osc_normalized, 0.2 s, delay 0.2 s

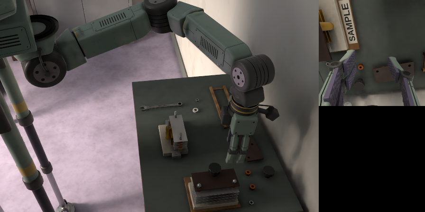R 636 -363 858, -1 1 -100, 37 93 0, 59. Base. Camera 260 -808 1528, 26 68 -69, 93 -36 -1

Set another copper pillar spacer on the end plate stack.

[0.044, -0.061, -0.037, 0.000, 0.003, -0.010, 0.59, 0.000, 0.000, 0.000]
